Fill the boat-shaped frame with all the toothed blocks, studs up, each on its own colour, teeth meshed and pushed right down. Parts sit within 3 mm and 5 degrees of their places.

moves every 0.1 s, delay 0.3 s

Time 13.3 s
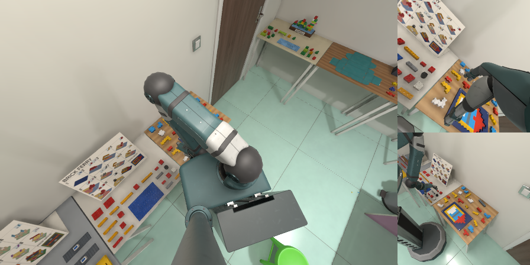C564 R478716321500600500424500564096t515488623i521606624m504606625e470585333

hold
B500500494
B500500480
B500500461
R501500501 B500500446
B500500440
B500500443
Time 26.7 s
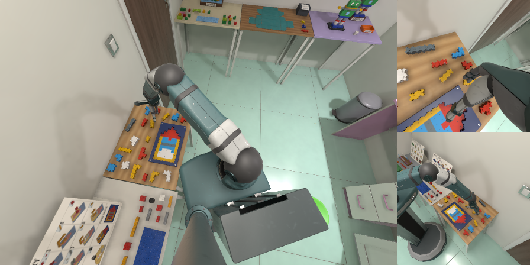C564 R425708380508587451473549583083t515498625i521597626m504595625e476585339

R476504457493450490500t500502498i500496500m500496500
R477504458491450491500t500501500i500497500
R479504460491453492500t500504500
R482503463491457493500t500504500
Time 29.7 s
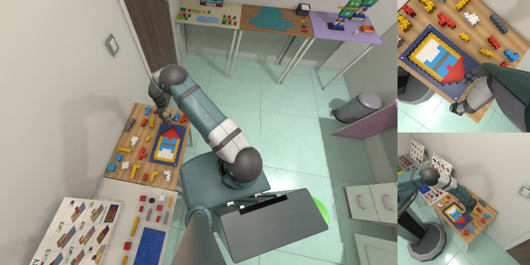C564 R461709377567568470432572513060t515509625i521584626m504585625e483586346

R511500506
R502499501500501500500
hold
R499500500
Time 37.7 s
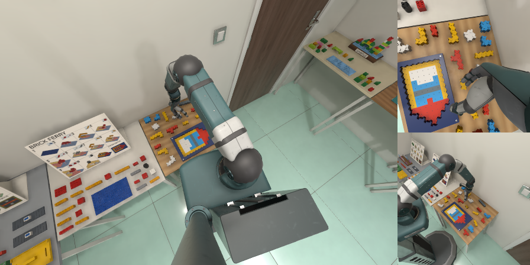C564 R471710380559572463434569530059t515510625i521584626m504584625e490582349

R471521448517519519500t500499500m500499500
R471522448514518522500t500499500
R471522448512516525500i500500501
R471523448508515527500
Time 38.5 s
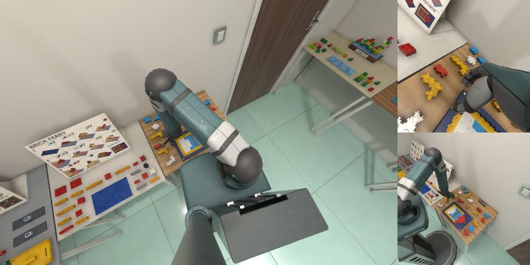C564 R446729341492598481441511580054t515512625i521582626m504581626e468587331

R497504493500501504500
hold
R499500500
hold
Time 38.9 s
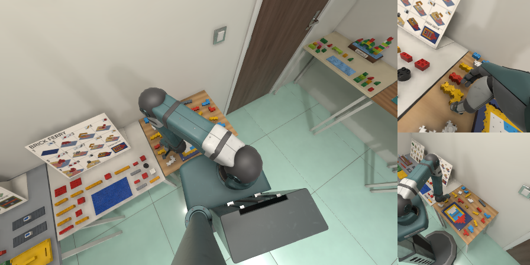C564 R441732333475595483444500583054t515512625i521581626m504581626e463596327

R500500500
hold
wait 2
R500507500
R499514500
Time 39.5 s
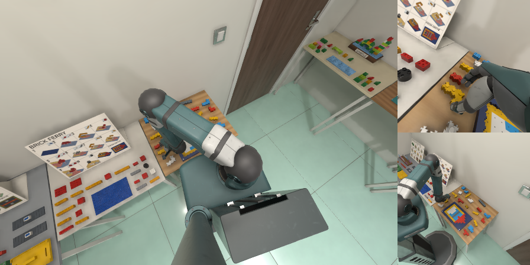C564 R441732333475595482444500583054t515512625i521581626m504581626e463596327

R499517499500501501500
R500516499
R500510500
R500504500500500500500
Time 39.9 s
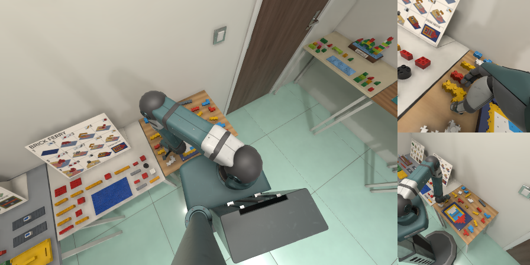C564 R441737332474595482445500583054t515512625i521581626m504581626e462601327

hold
hold
Rt500505500i500495500m500495500
hold
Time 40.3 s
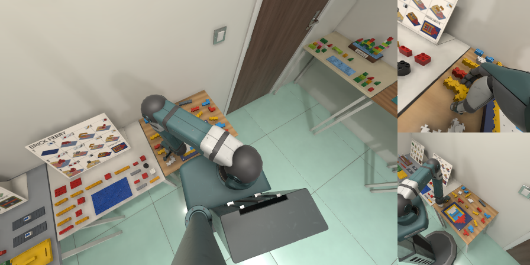C564 R441740332474595482445500583054t515512625i521581626m504581626e462604327

Rm500495500
Ri500498500m500499500
R500499500501498499500t500504499i500497499m500498499
R499499499505490494500t500501500i500499500m500499500
R498499498511481490500
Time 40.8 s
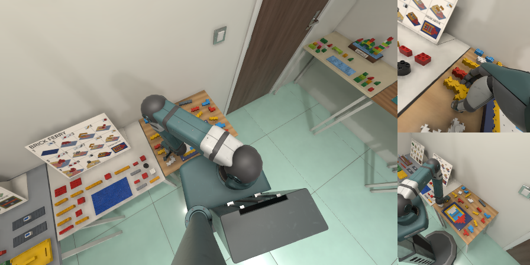C564 R441740332474595482445500583044t515517625i521576626m504576625e462604327

R497499497517472487500i500501500
R497499496521465486500
R497499496523463485500
R498500495524462486500
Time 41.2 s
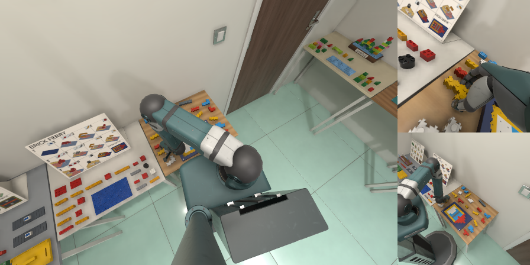C564 R441740332486598489430498571043t515517625i521575626m504576625e461601326

R500502494526462488500
R501503494527462491500
R502503494529464494500
R503503495530468498500
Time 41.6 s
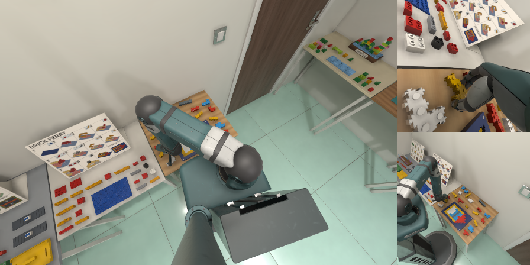C564 R441740332504598521403499523043t515517625i521576625m504576626e459600322

R503504496529474503500
R503503497525481506500m500500499
R502502498515490504500t500501499
hold
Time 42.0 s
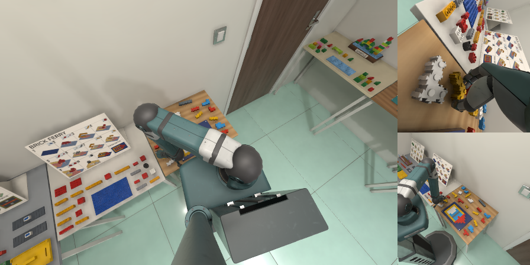C564 R441740331490580560403507475043t515517625i521576625m504576626e456609318

R501500500
R501500500500500500500i500499500
hold
Rm500500501
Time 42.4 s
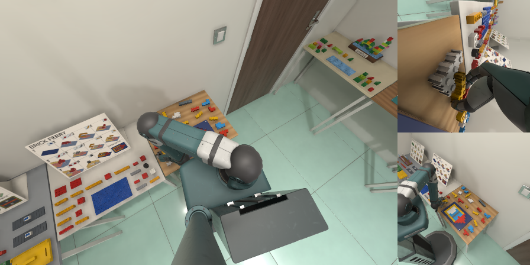C564 R441740331478567571407508464044t515517624i521576625m504576625e456615317

Rt500495500i501506500m500506500
Rt500494500i501507500m500507500
Ri501507500m500505500
Ri501506500
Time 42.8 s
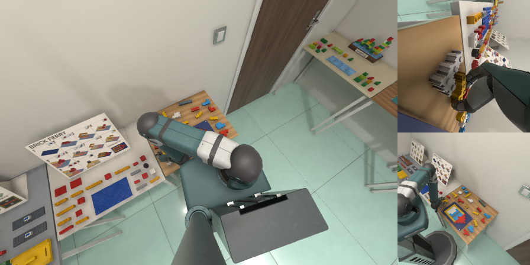C564 R441740331478567571407508464045t515517624i521576625m504577625e456615317

R500499500t500499500
R500493500m500499500
R500486501i500501500
R500483501i499498500
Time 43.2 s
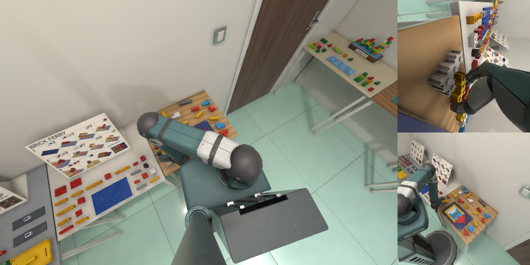C564 R441740331478567571407508464056t515512624i522583625m504583625e456615317

R500483500
R500490500i499498500
hold
Ri500499500
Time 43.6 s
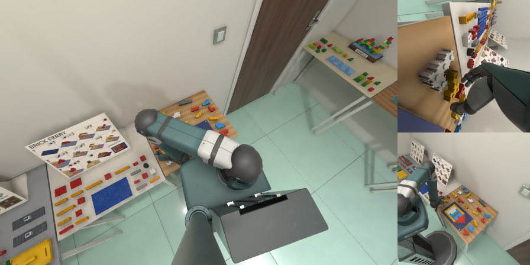C564 R441734331478567571407508464056t515511624i521583625m504582625e456608317

hold
R500499500499501500500t500494500i500506500m500506500
R499498501491506498500t500490500i500510500m500511500
R497497501482512496500
R496497502473521495500
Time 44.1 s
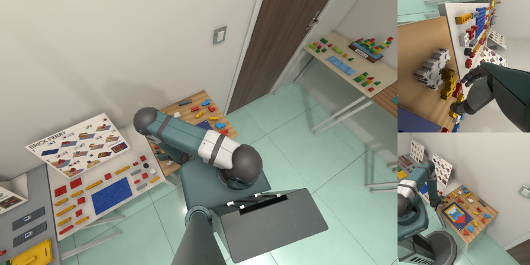C564 R441733331478567571407508464057t515511624i521583625m504583625e456607317

R495496502467530495500
R495496502467534498500
R496497501472534502500
R497498501476534505500
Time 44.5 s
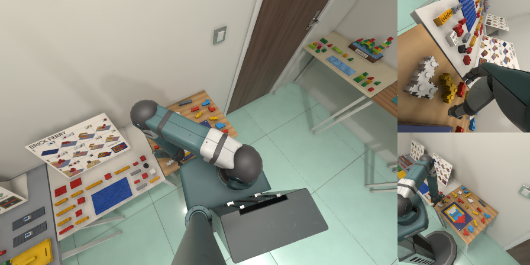C564 R440733331500589545401505490075t515502624i521592625m504592625e458595319

R499499501478534507500
R500499500479535511500
R501500500481536514500
R502500500482534516500
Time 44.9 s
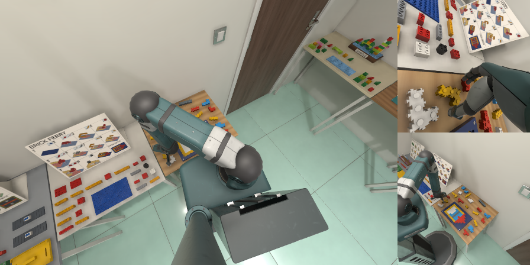C564 R439732330507600506408504538075t515501624i521592625m504593625e460590321

R503501499483533518500
R504502498484532523500
R505502498486530526500
R505502498489523524500
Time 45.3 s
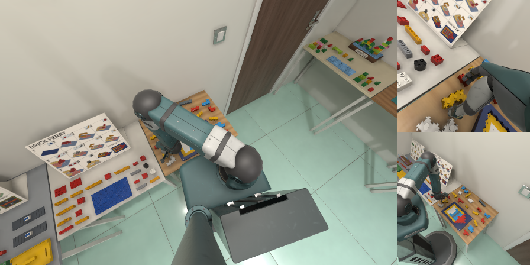C564 R439732328481596482437502577075t515501624i521592625m504593625e461594323

R504502498492516518500
R502501499496508510500
hold
hold
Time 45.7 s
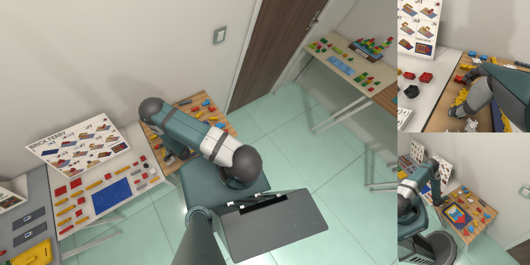C564 R439732327445581479466501594075t515501624i521592625m504593625e460607325

R500500500500500500500
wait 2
R500508500500501501500
R500515501499501502500
R500518501499502502500
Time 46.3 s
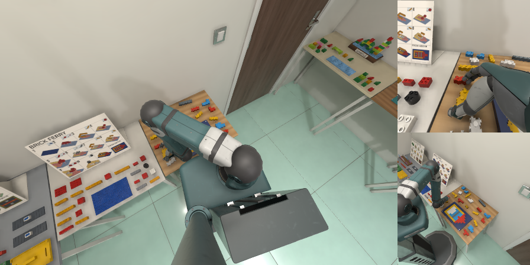C564 R439732327442578479468501595075t515501624i521592625m504593625e460608325

R501516501500501502500
R501510500
hold
hold
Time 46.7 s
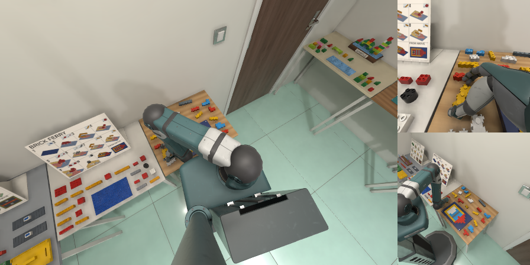C564 R439739327439577480470501595075t515501624i521592625m504593625e461616325

hold
Rt500505500i500495500m500495500
hold
Rm500495500
Rt500506500i500497500m500499500
R499500500502497495500t500501500i500499500m500499500
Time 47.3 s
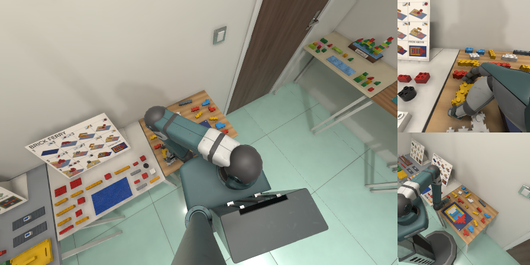C564 R439740327439576480470501595071t515503624i521590625m504590625e461617325

R497499500505489486500
R495498500510480478500
R494498499515472474500
R495497498517469476500t500501501
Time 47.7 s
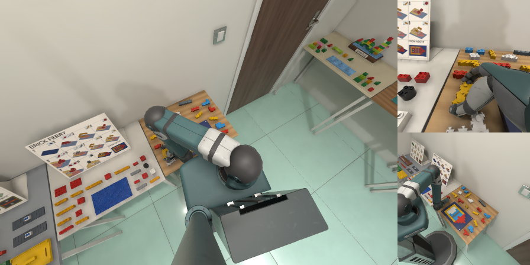C564 R439740327444580479466501594066t515507624i521587625m504588625e460613325

R496497498516471482500
R498498498511479489500
R499499499505490495500
hold
